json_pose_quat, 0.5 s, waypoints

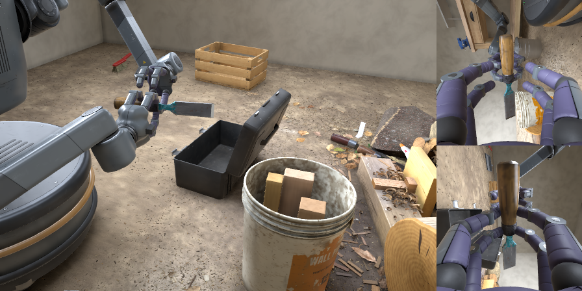R 400 249 397, -18 98 0, 0 0 100, 25, tips 22 -22 175, 22 22 175, -22 19 175, -22 -20 175. L 365 324 398, 17 -98 -8, 4 9 -100, 60, tips 22 40 176, 22 -39 176, -22 -39 176, -22 39 176. Camera 871 -639 814, -24 85 -47, 95 30 4
{"right": {"position": [0.400, 0.249, 0.397], "rotation": [0.064, 0.063, -0.705, -0.704], "gripper": 0.025, "thumb": [0.022, -0.022, 0.175], "index": [0.022, 0.022, 0.175], "middle": [-0.022, 0.019, 0.175], "ring": [-0.022, -0.020, 0.175]}, "left": {"position": [0.365, 0.324, 0.398], "rotation": [0.076, -0.044, 0.734, -0.674], "gripper": 0.060, "thumb": [0.022, 0.040, 0.176], "index": [0.022, -0.039, 0.176], "middle": [-0.022, -0.039, 0.176], "ring": [-0.022, 0.039, 0.176]}}

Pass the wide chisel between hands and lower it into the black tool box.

{"right": {"position": [0.400, 0.249, 0.398], "rotation": [0.064, 0.062, -0.704, -0.704], "gripper": 0.010, "thumb": [0.022, 0.010, 0.160], "index": [0.022, -0.024, 0.148], "middle": [-0.022, -0.024, 0.149], "ring": [-0.022, 0.024, 0.149]}, "left": {"position": [0.372, 0.277, 0.396], "rotation": [0.074, -0.089, 0.704, -0.701], "thumb": [0.022, 0.040, 0.175], "index": [0.022, -0.040, 0.176], "middle": [-0.022, -0.040, 0.176], "ring": [-0.022, 0.040, 0.176]}}
